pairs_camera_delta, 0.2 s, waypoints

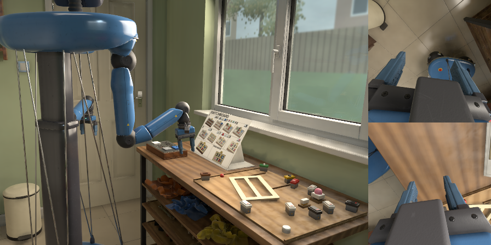R 15 146 1602, 11 97 22, 94 -17 29, 55. L -655 74 2082, -2 98 18, 94 8 -34, 94. Base. Camera 548, 2 -98 -18

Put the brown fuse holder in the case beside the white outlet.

R: position x=+25 y=+9 z=-46 rotation rx=-1.4 ry=+1.5 rz=-0.2 | L: position x=+0 y=+0 z=+0 | base forward=+0 left=+0 turn_left=+0.0
